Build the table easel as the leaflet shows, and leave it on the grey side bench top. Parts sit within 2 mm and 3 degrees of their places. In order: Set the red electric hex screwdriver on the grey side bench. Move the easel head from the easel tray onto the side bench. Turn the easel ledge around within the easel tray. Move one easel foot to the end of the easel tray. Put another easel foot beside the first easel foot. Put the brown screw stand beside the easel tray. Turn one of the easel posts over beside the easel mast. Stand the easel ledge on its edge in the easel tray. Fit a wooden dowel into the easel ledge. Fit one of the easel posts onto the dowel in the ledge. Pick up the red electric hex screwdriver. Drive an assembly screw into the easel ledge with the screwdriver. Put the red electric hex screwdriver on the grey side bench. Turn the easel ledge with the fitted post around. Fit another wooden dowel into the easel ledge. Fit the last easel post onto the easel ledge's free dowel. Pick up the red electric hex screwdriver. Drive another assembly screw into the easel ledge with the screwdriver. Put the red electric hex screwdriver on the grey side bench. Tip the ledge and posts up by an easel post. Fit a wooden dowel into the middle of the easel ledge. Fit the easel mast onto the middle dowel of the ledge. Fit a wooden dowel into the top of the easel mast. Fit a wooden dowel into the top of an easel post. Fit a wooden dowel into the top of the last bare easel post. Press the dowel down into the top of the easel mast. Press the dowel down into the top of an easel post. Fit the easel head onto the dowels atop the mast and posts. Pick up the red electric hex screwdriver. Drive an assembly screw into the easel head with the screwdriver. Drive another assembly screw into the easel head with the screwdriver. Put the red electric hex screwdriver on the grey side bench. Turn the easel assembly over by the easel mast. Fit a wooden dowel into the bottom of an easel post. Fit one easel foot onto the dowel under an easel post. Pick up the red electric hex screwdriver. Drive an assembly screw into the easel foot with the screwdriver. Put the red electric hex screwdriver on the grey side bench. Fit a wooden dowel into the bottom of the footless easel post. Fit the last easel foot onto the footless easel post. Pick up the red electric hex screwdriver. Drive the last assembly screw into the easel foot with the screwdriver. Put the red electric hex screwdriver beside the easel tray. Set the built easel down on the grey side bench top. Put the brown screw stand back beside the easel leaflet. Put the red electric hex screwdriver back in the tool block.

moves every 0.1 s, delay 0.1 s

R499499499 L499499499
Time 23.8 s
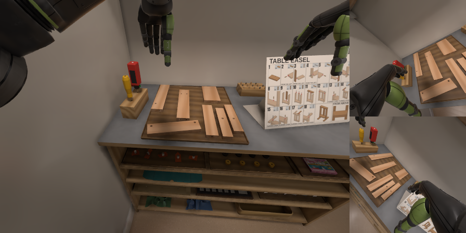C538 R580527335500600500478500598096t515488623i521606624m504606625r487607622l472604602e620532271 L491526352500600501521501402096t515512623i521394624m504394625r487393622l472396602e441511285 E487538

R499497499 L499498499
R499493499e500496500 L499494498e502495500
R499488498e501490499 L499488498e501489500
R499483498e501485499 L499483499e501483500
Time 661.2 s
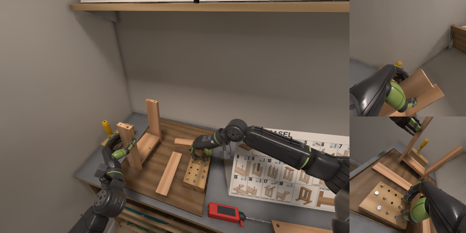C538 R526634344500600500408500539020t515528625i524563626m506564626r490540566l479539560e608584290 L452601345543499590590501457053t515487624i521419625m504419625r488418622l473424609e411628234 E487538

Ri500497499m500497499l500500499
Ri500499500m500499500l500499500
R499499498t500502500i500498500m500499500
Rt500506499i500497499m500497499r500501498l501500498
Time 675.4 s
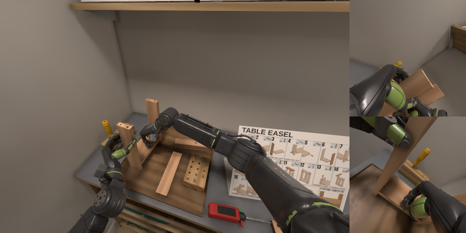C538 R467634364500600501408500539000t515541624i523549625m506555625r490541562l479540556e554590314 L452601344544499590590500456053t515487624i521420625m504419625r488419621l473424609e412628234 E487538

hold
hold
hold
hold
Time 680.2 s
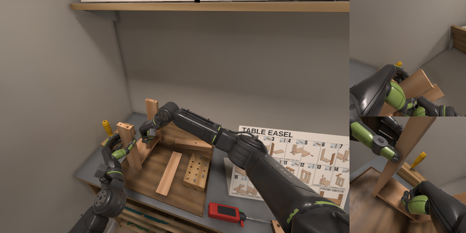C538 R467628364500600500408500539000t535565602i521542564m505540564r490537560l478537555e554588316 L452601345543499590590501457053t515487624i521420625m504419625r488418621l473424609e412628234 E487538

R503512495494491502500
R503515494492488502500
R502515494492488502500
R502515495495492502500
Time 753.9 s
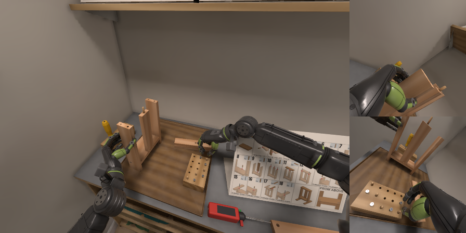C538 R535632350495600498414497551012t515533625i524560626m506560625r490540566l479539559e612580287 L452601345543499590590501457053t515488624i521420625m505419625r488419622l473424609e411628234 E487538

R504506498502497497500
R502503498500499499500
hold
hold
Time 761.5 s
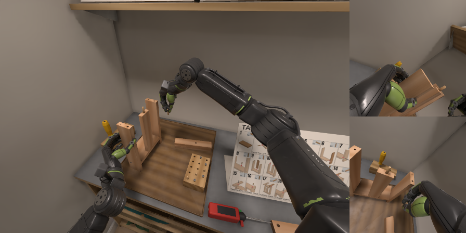C538 R487586379500600499431501572000t515540625i524552625m506554626r490541562l478539556e561562321 L452601345543499590590501457053t515488624i521420625m503419625r488419622l473424609e412628234 E487538

R475476514501505500500
R482481511501504500500
R487486507501503500500
R493491504
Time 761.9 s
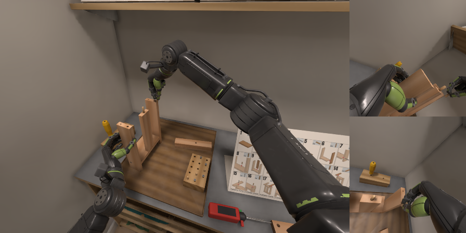C538 R477576385501600499436501577000t515540625i524552625m506554626r490541562l478539556e548555322 L452601345543499590590501457053t515488624i521420625m503419625r488419622l473424609e412628234 E487538

R496494502
hold
hold
hold
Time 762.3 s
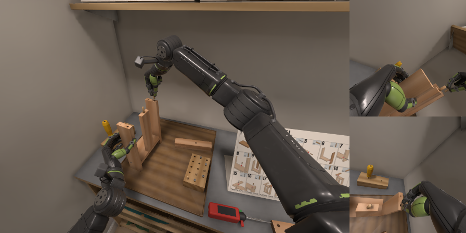C538 R475575386501600500436500577000t515540625i524552625m506554626r490541562l478539556e546553322 L452601345543499590590501457053t515488624i521420625m503419625r488419622l473424609e412628234 E487538

R501499499
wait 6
R502499498
hold
R501499499
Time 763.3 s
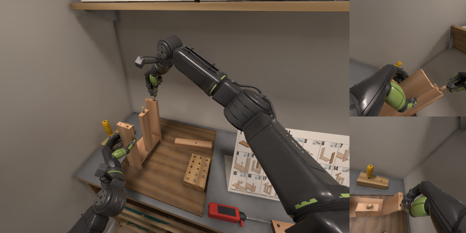C538 R476575386501600500436500577000t515540625i524552625m506554626r490541562l478539556e546554322 L452601345543499590590501457053t515488624i521420625m503419625r488419622l473424609e412628234 E487538

hold
R500500500500501500500
R500502501
R499504501501501500500
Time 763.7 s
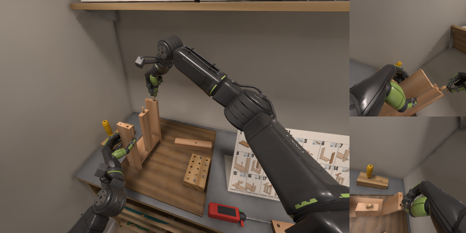C538 R476575387501600500437500578000t515540625i524552625m506554626r490541562l478539556e545554322 L452601345543499590590501457053t515488624i521420625m503419625r488419622l473424609e412628234 E487538

R500504500
hold
hold
hold
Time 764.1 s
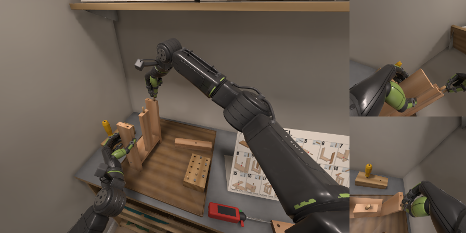C538 R475577387501600501438500578000t515540625i524552625m506554626r490541562l478539556e546554322 L452601345543499590590501457053t515488624i521420625m503419625r488419622l473424609e412628234 E487538

Lt503447480m501517496r500507500
hold
hold
hold
hold
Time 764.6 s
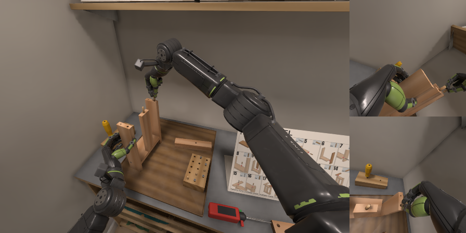C538 R475577387501600501438500578000t515540625i524552625m506554626r490541562l478539556e546554322 L452601345543499590590501457053t515488624i521420625m504419625r488419622l473424609e412628234 E487538

R500501498
R500502498500499500500
R500502499
R500501499
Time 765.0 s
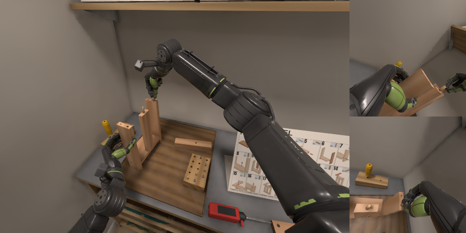C538 R475577387501600501437500578000t515540625i524552625m506554626r490541562l478539556e546555322 L452601345543499590590501457053t515488624i521420625m504419625r488419622l473424609e412628234 E487538

R500501499
R501502499
R501502499
R501499499
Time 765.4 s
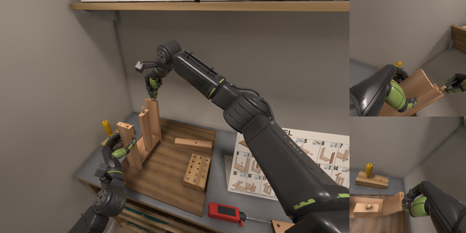C538 R475578387501600501437500578000t515540625i524552625m506554626r490541562l478539556e546556322 L452601345543499590590501457053t515488624i521420625m504419625r488419622l473424609e412628234 E487538

hold
hold
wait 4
Rt502518493i498491497m500491496r500500499
R501500498t505537479i495481491m499482489l501501499
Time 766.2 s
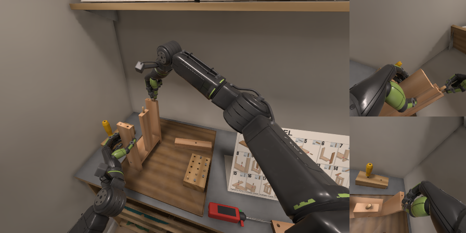C538 R475578387501600501437500578000t515541625i524551625m506553625r490541562l478539556e546556322 L452601345543499590590501457053t515487624i521420625m504419625r487419622l473424609e412628234 E487538

Rt509551460i492473484m497474482r500500497l501501498
Rt510547459i493476484m498478483r500500498 Lt502448480i500531492r500508499
R500499500t507536474i496487491m499486490r499500500l501500500
Rt502508494i500504499m500502498r500499503l501499503
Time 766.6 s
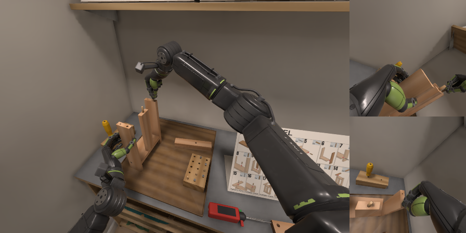C538 R475579387501600501437500578000t515547622i522545623m505548622r490541560l479540554e546556322 L452601345543499591591500457053t515488624i522420625m504419625r487419622l473424609e412628234 E487538

Rt500486502i501517503m501514503r500498504l500499504
Rt501482503i501516503m501514504l500499504
Rt501483504r500500502l500500502
Ri501511502m501507502l500500501
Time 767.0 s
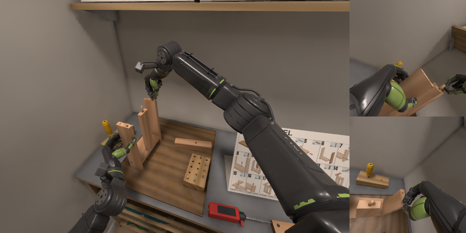C538 R475578387501600501437500577010t515533624i523556624m506560624r490539564l479539559e546556322 L452601345542499591591500458053t516487624i522419625m504419625r487419622l473424609e413628235 E487538

Ri501511502m500505501r500501501l500500501
Rt500499500i501512502r500501501
Ri500512503m500503501
R501499501i500512503
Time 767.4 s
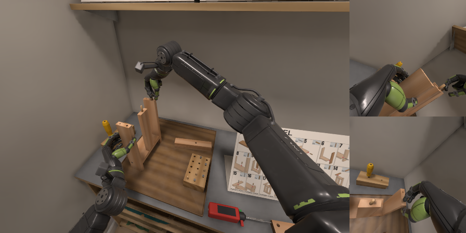C538 R475578387500600501437500577016t515531624i523559624m506564625r490540566l479539560e546556322 L452601346542499591591500458053t516487624i522419625m504419625r487419622l473424609e413628235 E487538

R501496501i500512503 Lt500447480
R501491501i501512502m501501500
R501484502i501511502m501500500
R502481501m501499500
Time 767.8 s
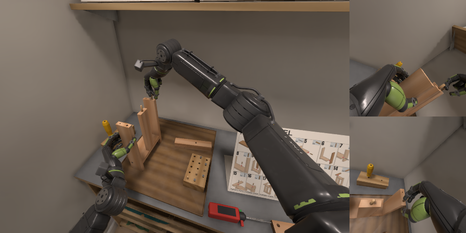C538 R475575387501600501437500578022t515531624i524570626m507565626r490540566l479539560e545554322 L452601345542499591591500458053t514488624i522420625m504419625r487419622l473424609e413628234 E487538

R501488499i500497500
Ri499493499m500498500
R500498498i499493499
Ri500496499
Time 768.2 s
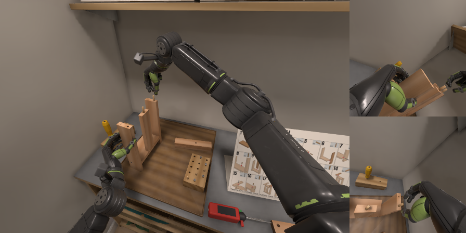C538 R475572387501600501437500578019t515530624i523565626m507564626r490540566l479539560e544552322 L452601345543499590590500457053t514488624i522420625m504419625r487419622l473424609e412628234 E487538

R501498498
R506492496
R513487493t500501500i500499500m499499499
R519495487500498500500t501515496i499493498m499492497r500500499l500500499
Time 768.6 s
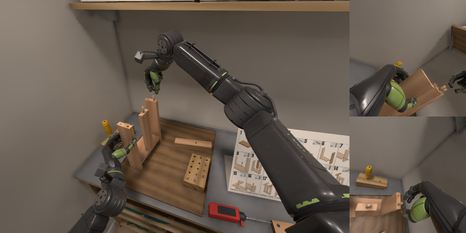C538 R478569386501600501437500578018t515530624i524563625m507563626r490540566l479539560e547551322 L452601345543499590590500457053t514488624i522420625m504419625r487419622l473424609e412628234 E487538

R522508482499496500500t500503500i500497500m500497500r500500501l501500500
R525521478499495500500t502520493i498490497m500490496r500500499l500500499
R526529475499494500500t500496501i500502501m500501501r500500501l500500501
R526534473499494500500t499493502i501503501m500504501l500500501
